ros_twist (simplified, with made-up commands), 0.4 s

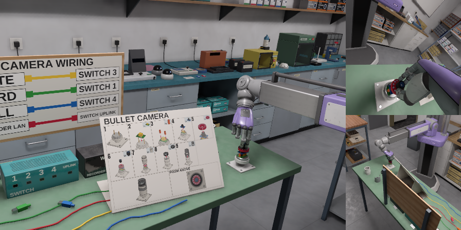R 621 -216 101, 0 0 -100, -36 93 0, 18, tips 15 31 122, 24 64 123, 6 63 123, -9 31 79, -18 32 70. Base. Camera 300 890 604, 47 -81 -35, -85 -53 8

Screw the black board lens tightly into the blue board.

twist: {linear: {x: 0.000, y: 0.000, z: 0.000}, angular: {x: 0.00, y: 0.00, z: -0.19}}
gripper: {position: 0.001}
thumb: {thumb_x: -0.001, thumb_y: 0.010, thumb_z: -0.002}
index: {index_x: -0.002, index_y: -0.006, index_z: 0.001}
middle: {middle_x: 0.000, middle_y: -0.006, middle_z: -0.002}
ring: {ring_x: 0.000, ring_y: -0.003, ring_z: -0.012}
little: {little_x: 0.002, little_y: -0.004, little_z: -0.015}
cmd_vel: {linear: {x: 0.000, y: 0.000}, angular: {z: 0.000}}
